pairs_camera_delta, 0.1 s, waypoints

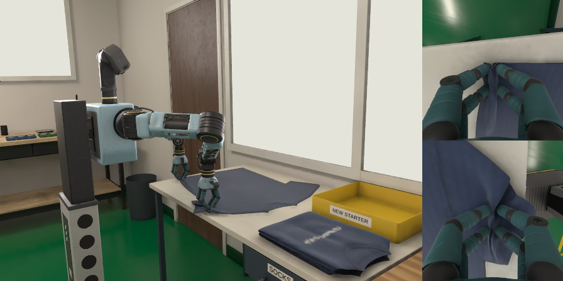R -10 285 1450, 3 99 17, -89 10 -44, 7, tips 19 -10 131, 19 14 131, -19 11 131, -19 -11 131. L -177 213 1920, 3 99 17, 89 -10 45, 8, tips 19 12 131, 19 -12 132, -19 -11 131, -19 14 131. Base. Camera 532, -3 -99 -16

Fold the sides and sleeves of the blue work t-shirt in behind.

R: position x=+3 y=+2 z=+1 rotation rx=-0.4 ry=+0.1 rz=-0.2 grip=-1 thumb thumb_x=+0 thumb_y=+5 thumb_z=+0 index index_x=+0 index_y=+3 index_z=+0 middle middle_x=+0 middle_y=-5 middle_z=+0 ring ring_x=+0 ring_y=+4 ring_z=+0 | L: position x=+3 y=+4 z=+2 rotation rx=-0.1 ry=+0.3 rz=+0.0 grip=-8 thumb thumb_x=+0 thumb_y=-6 thumb_z=+0 index index_x=+0 index_y=+6 index_z=+0 middle middle_x=+0 middle_y=+4 middle_z=+0 ring ring_x=+0 ring_y=+2 ring_z=+1 | base forward=+0 left=+0 turn_left=+0.0
